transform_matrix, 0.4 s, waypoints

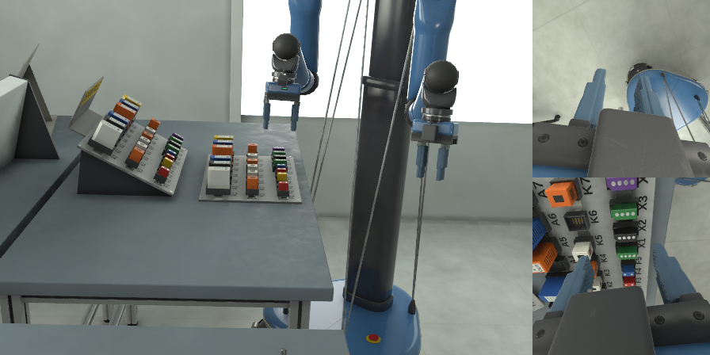R 298 -115 121, 16 7 -98, -72 69 -6, 70. L 360 384 118, 17 10 -98, 12 -99 -8, 36. Base. Camera 1663 950 588, -73 -59 -34, -64 77 4
right matrix: -0.671 -0.724 0.158 0.298 -0.723 0.687 0.074 -0.115 -0.162 -0.065 -0.985 0.121; gripper: 0.070
left matrix: 0.978 0.121 0.172 0.360 0.105 -0.989 0.101 0.384 0.183 -0.081 -0.980 0.118; gripper: 0.036
base: 0.000 0.000 0.000

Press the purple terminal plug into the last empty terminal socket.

right matrix: -0.670 -0.725 0.159 0.301 -0.724 0.685 0.076 -0.111 -0.165 -0.064 -0.984 0.123
left matrix: 0.978 0.109 0.179 0.360 0.091 -0.990 0.105 0.384 0.189 -0.087 -0.978 0.118
